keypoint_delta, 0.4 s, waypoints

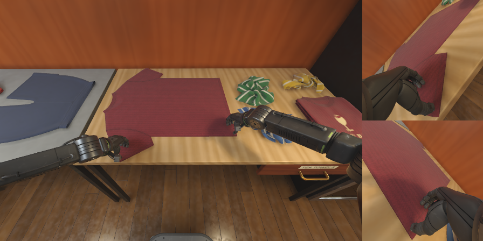R 246 580 459, -1 100 0, -30 -1 95, 44, tips 13 11 105, 18 68 105, 4 67 105, -10 68 102, -23 69 92. L -250 579 331, 0 100 0, -20 0 -98, 44, tips 13 -11 105, 18 -68 105, 4 -68 105, -10 -69 102, -23 -70 92. Base. Head 0 49. Camera 1381, 0 75 66, 100 0 0

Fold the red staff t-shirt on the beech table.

R500509500502499496499499504t500500500i500500500m500500500r500501500 L500508500498501495500501504t500500500i500500500m500499500
